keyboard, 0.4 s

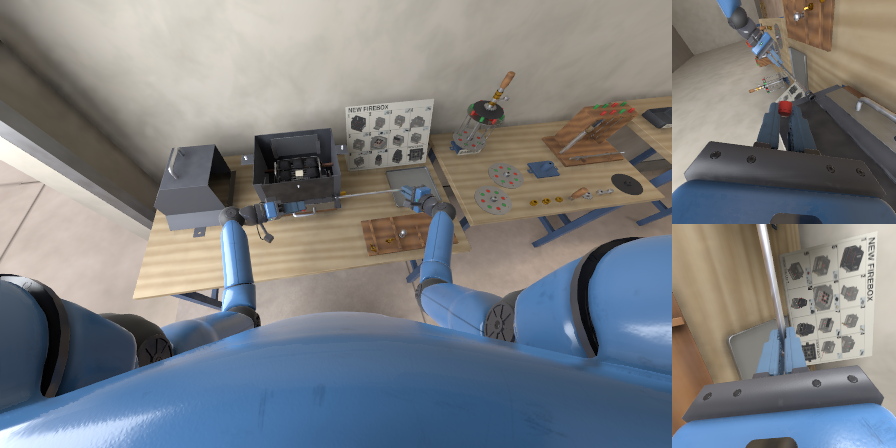R 294 764 578, -34 49 81, -6 -87 49, 9. L -124 664 430, 89 26 37, -38 87 32, 17. Base. Camera 905, 0 88 48, 100 0 0

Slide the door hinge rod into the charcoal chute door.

R> a43 r1 s6 x9 L> x17
